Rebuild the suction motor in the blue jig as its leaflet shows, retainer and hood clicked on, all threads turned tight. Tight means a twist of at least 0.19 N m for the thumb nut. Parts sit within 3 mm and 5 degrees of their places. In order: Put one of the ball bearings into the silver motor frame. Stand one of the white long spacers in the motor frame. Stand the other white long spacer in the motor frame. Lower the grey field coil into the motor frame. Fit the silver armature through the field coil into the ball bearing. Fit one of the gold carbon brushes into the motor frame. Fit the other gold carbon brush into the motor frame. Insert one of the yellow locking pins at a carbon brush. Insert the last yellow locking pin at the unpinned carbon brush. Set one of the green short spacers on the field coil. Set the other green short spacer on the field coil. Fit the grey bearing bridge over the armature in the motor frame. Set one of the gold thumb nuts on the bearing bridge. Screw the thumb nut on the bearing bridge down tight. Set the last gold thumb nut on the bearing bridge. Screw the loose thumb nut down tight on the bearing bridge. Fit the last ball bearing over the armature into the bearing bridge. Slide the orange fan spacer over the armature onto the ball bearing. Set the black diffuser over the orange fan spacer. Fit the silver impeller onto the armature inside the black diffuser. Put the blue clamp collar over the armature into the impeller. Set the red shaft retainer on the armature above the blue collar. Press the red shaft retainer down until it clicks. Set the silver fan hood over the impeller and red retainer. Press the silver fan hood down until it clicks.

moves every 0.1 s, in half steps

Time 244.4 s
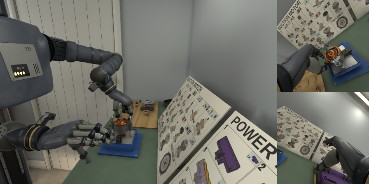C516 R472563331577564502564424489096t515488623i521606624m504606625r487607622l472604602e345568306 L482572393502600501401502515014t515473624i515433625m507456568r490459560l478460555e462512476

L504484559500508500500l501502503e452470564
L506496586500514500500m500500505r500501505l501501503e420468592
L506504599499520502500r500500502
L507508605499524502500m500500502r500500502l500500502
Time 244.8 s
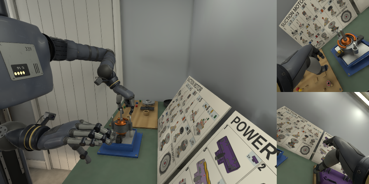C516 R472562331577564502564424489096t515488623i521606624m504606625r487607622l472604602e345568306 L484572412501600500404501526014t515474624i515432625m507456573r490460565l479461558e447506493

L507508605500526500500
L508508603500526500500l500500501
L508510603502528501500
L508512603500530503500
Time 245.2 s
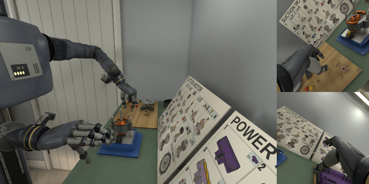C516 R472563331577564502564424489096t515488623i521606624m504606625r487607622l472604602e345568306 L485574434500600501411500545014t515474624i515432625m507457574r490460566l478462559e422500507

L508512603499530502500
L508510603500528500500
L506510602500524500500
L507510597500522500500
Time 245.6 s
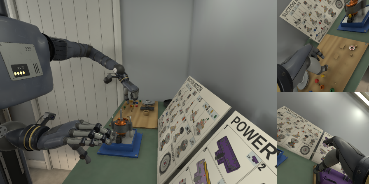C516 R472563331577564502564424489096t515488623i521606624m504606625r487607622l472604602e345568306 L487576456500600500420500560014t515474624i515432625m507457574r490460566l478462559e407497510

L507508592500520500500
L506506573500514500500
L503504551500510500500
L501502524
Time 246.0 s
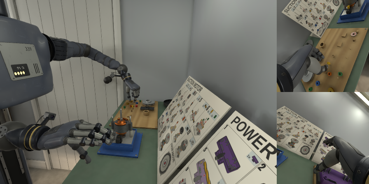C516 R472563331577564502564424489096t515488623i521606624m504606625r487607622l472604602e345568306 L488577470500600500426500568014t515474624i515432625m507457574r490460566l478462559e404496510

hold
hold
hold
L501516498502500501500t500499500
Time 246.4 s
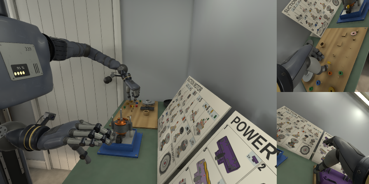C516 R472563331577564502564424489096t515488623i521606624m504606625r487607622l472604602e345568306 L488578470500600500426500568014t515474624i515432625m507457574r490460566l478461559e403496510

L502530497t500495499i500505499m500500499r500500499
L502532497t500498500i500502500m499500500r500500499
L501528498t500496499i500504499
L498526499t500502500i500499500r500500501
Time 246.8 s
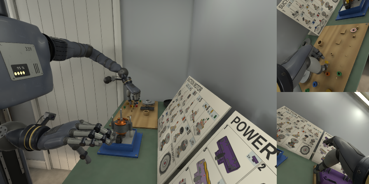C516 R472563331577564502564424489096t515488623i521606624m504606625r487607622l472604602e345568306 L488584470499600501427499568009t515471624i515436625m506457574r490460566l478461559e407497510

L497522500t500497499i500503499r500500499
L500512500t501493499i501507499m500500497r500500497l501499498
Ll501499497
Lm500500497r500500497
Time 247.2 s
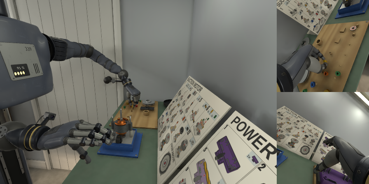C516 R472563331577564502564424489096t515488623i521606624m504606625r487607622l472604602e345568306 L488587470499600501426499568001t516465623i516441624m506457571r490460563l479461557e408498510

Lt499506501i499494501m500500502r500500502l500500502
Lt499508502i498492502r500500502l500500502
hold
Lt500496501i500503501m500500502r500500502l500500501
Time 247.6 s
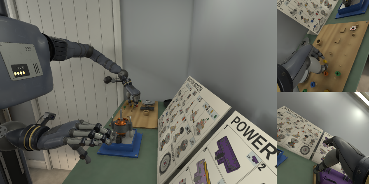C516 R472563331577564502564424489096t515488623i521606624m504606625r487607622l472604602e345568306 L488587470499600501427499568012t515472625i515434626m506457573r490460565l479461559e408498510

Lt500493500i501507500
L500500500500502500500t500492499i501508499r500500501
Lt500493499i501508499
Lt500495500i501506500
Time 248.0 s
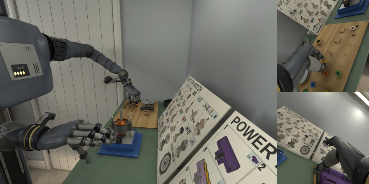C516 R472563331577564502564424489096t515488623i521606624m504606625r487607622l472604602e345568306 L488587470499600501427499568000t515464625i516442626m506457574r490460566l479461559e408498510

L500500500500502500500t500498499i500504499
L498492499t501494498i501507497m500500497r500500498l500500498
L500478500500498500500t501492497i501509496r500500497l501500497
L500464490500500500500t501490497i502510497m500500497r500500497
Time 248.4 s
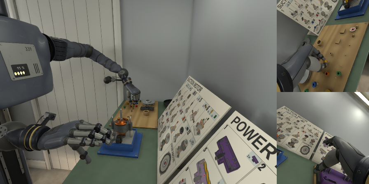C516 R472563331577564502564424489096t515488623i521606624m504606625r487607622l472604602e345568306 L488584469499600501427499568000t515464624i516443625m506457572r490460564l479461557e407497510

L498456470500512500500m500500497r500500497l501499497
L495452445500526500500m500500497r500500497
L494452421500538500500m500500497r500500497l500500498
L493454408500546500500m500500497r500500497l500500498
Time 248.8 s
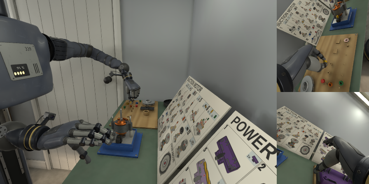C516 R472563331577564502564424489096t515488623i521606624m504606625r487607622l472604602e345568306 L487574456500600501443499582000t515464624i517443626m506456569r490460560l479460555e408497510

L493456403499554502500
L491458401499560502500m500500497r500499497l500499498
Re500502500 L493458403499564502500e579498478
L493458405499566502500m500500497l500499498
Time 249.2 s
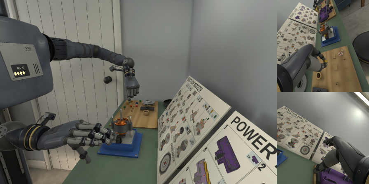C516 R472563331577564502564424489096t515488623i521606624m504606625r487607622l472604602e345568306 L485565436500600501485499599000t515464624i517443626m506456565r490459557l479459552e422498507

L493458408500568500500
L491464409499568502500m500499498r499499499l500499499
L491462411499566502500
L493462413499566502500e597490439
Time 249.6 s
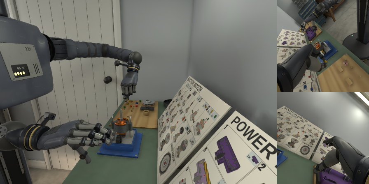C516 R472563331577564502564424489096t515488623i521606624m504606625r487607622l472604602e345569306 L483556417499600501534500594000t515464624i517443626m506455563r490458556l478458551e441497498

L494462414500568500500r500498499e595486428
L494462414500568500500e591484417
L493462413499566502500e587484406
Re502502497 L492464410499566502500
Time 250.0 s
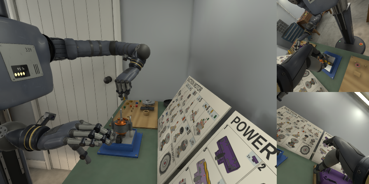C516 R472563331577564502564424489096t515488623i521606624m504606625r487607622l472604602e346569306 L482548398499600500575500566000t515464624i517443626m506455563r490457556l478458551e461494480

L492464407500566500500
L492474404500566500500
L490498403500564500500
L491530411500560500500
